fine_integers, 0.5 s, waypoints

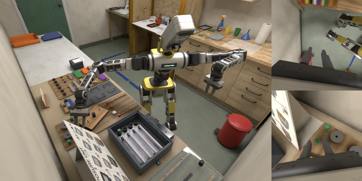R 379 -648 80, 66 -13 -74, -19 -98 0, 35. L 323 231 203, 0 -1 -100, -93 -37 0, 32. Base. Camera 1036 -410 888, -76 14 -64, 17 99 1
37932,-64848,8024,28585,-2724,10983,3548,32314,23136,20271,25954,-17641,63,3250,0,0,0

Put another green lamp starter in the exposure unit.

39328,-65015,4203,28551,-2853,10960,2447,32295,23123,20236,25950,-17640,66,3250,0,0,1
